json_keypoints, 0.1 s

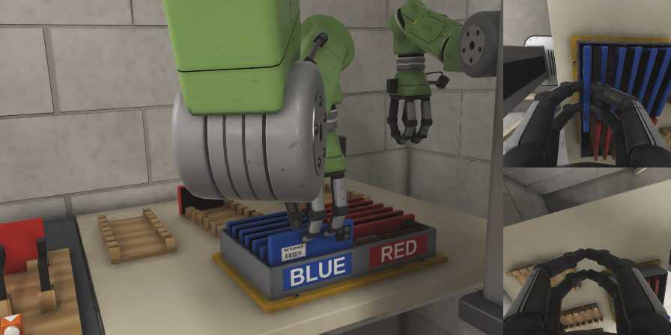R 472 -333 171, 0 0 -100, -98 22 0, 0, tips 18 -8 143, 18 3 144, -18 5 143, -18 -6 143. L 256 60 98, 8 0 -100, 100 -1 8, 4, tips 18 9 146, 18 -11 146, -18 -10 146, -18 10 146. Base. Camera -270 391 317, 89 -40 -20, -42 -91 -4
{"right": {"points": [472.4, -333.7, 291.3, 481.9, -335.6, 171.3, 462.4, -331.3, 171.3], "thumb": [18.4, -7.5, 143.3], "index": [18.4, 3.5, 143.7], "middle": [-18.4, 5.3, 143.4], "ring": [-18.4, -5.6, 143.2]}, "left": {"points": [246.1, 59.9, 217.4, 267.9, 59.5, 98.8, 244.0, 59.7, 96.9], "thumb": [18.3, 9.1, 146.0], "index": [18.4, -10.9, 146.3], "middle": [-18.4, -10.4, 146.2], "ring": [-18.4, 9.6, 146.1]}, "base": [0.0, 0.0, 0.000]}

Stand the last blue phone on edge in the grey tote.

{"right": {"points": [472.2, -333.6, 291.3, 481.8, -335.5, 171.3, 462.3, -331.1, 171.3], "thumb": [18.4, 4.5, 137.3], "index": [18.4, -13.6, 133.8], "middle": [-18.4, -13.7, 133.4], "ring": [-18.4, 12.4, 133.2]}, "left": {"points": [238.7, 60.6, 199.6, 263.5, 60.2, 81.7, 243.6, 60.4, 79.3], "thumb": [18.3, -11.6, 134.1], "index": [18.4, 21.2, 127.1], "middle": [-18.4, 21.4, 126.4], "ring": [-18.4, -19.5, 129.1]}}
